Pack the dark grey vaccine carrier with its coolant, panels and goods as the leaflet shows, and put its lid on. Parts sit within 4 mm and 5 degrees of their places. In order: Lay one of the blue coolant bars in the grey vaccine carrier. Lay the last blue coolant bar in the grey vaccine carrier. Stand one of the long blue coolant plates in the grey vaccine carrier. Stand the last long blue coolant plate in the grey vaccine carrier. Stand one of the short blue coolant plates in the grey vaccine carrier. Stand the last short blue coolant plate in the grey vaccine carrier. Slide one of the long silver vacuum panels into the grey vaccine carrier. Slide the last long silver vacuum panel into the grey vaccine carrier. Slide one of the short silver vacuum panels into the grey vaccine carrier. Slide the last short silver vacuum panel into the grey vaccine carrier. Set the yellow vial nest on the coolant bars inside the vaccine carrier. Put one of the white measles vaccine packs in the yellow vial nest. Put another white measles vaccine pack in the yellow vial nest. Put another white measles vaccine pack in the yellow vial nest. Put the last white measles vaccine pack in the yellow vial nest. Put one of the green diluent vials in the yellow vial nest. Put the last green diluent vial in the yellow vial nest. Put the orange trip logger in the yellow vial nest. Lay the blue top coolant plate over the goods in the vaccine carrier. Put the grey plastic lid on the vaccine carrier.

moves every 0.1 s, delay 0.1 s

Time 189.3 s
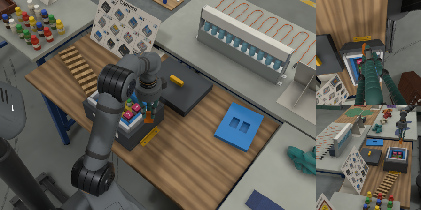C554 R488775443500600499486499401023e469675396

R461500541501523500500
R462499541501523500500
R463500540501522500500
R466501537502520500500
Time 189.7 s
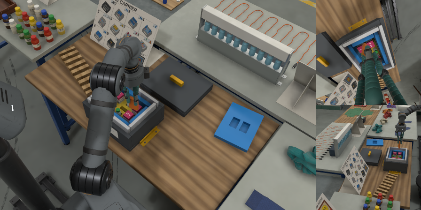C554 R471775461501600499453499412023e462684408

R474501529502516500500
R483500519501511501500
R493499509501506501500
R498499503
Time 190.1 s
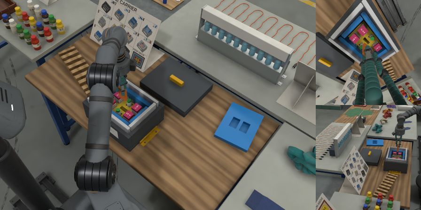C554 R461775471500600499436500423023e459691414

hold
R500500500
hold
hold
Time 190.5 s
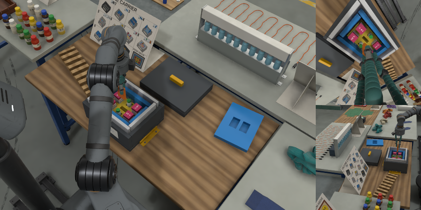C554 R460775472500600500435500424023e459691414

R502500500
hold
hold
R500500501
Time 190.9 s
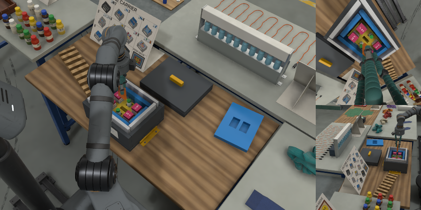C554 R461775472500600500435500424023e459691414

hold
R500500500
R500505500
R499514500
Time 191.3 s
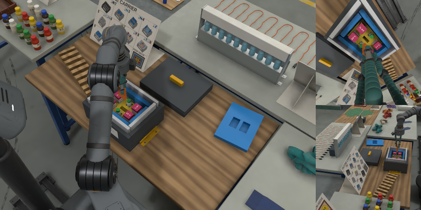C554 R461776472500600500435500424023e459692414

R499525500500500499500
R500534500
R500538500
R500537500
